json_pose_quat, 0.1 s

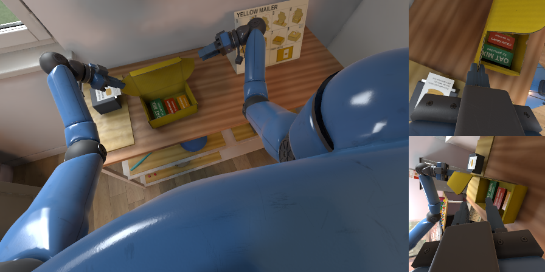R 637 -278 255, 25 88 -40, 37 -47 -80, 34. L 694 85 191, 9 -60 -79, -99 -13 -1, 2. Base. Camera 85 -25 767, 37 -18 -91, -43 -90 0
{"right": {"position": [0.637, -0.278, 0.255], "rotation": [0.505, -0.831, -0.096, -0.211], "gripper": 0.034}, "left": {"position": [0.694, 0.085, 0.191], "rotation": [0.209, 0.709, -0.627, 0.246], "gripper": 0.002}, "base": [0.000, 0.000, 0.000]}

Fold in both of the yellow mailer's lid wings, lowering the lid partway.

{"right": {"position": [0.646, -0.283, 0.248], "rotation": [0.380, -0.837, -0.269, -0.287]}, "left": {"position": [0.694, 0.084, 0.191], "rotation": [0.211, 0.709, -0.625, 0.250], "gripper": 0.000}}
